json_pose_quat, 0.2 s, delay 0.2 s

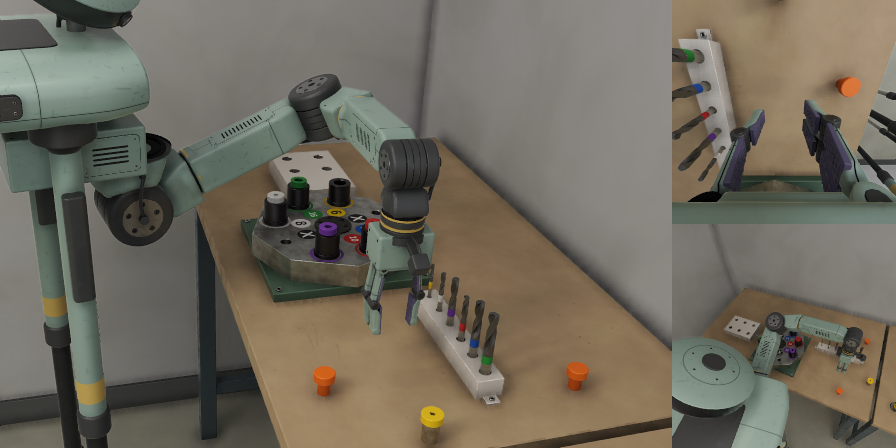R 506 -387 107, 0 1 -100, -98 18 0, 50. Base. Camera -100 -1281 787, 44 78 -44, 88 -46 5
{"arm": {"position": [0.506, -0.387, 0.107], "rotation": [0.002, -0.639, 0.770, 0.005], "gripper": 0.050}, "base": [0.000, 0.000, 0.000]}

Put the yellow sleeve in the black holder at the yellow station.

{"arm": {"position": [0.491, -0.492, 0.087], "rotation": [0.000, -0.638, 0.770, 0.000]}}
